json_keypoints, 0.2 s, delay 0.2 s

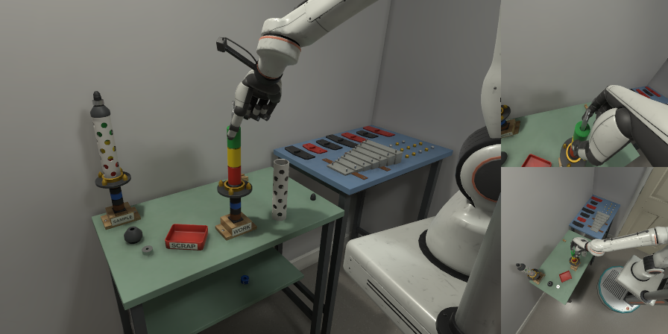R 575 273 1051, 19 35 -92, 88 -48 0, 30, tips 21 31 176, 22 102 178, 9 63 99, -14 58 87, -31 57 78. Base. Camera -230 553 1330, 84 -34 -42, -38 -93 0
{"arm": {"points": [552.3, 231.4, 1161.2, 553.2, 284.8, 1050.9, 596.8, 260.8, 1050.8], "thumb": [21.1, 31.2, 176.4], "index": [21.5, 101.8, 178.0], "middle": [9.2, 62.8, 98.8], "ring": [-14.4, 57.7, 86.9], "little": [-31.0, 57.0, 78.1]}, "base": [0.0, 0.0, 0.000]}

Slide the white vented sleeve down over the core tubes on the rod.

{"arm": {"points": [536.2, 193.8, 1164.8, 533.9, 246.6, 1053.4, 583.0, 218.4, 1053.4], "thumb": [21.5, 26.0, 176.5], "index": [21.6, 107.0, 178.0], "middle": [9.2, 61.8, 105.2], "ring": [-14.4, 57.6, 91.5], "little": [-30.0, 55.8, 83.9]}, "base": [-0.1, 0.0, 0.000]}
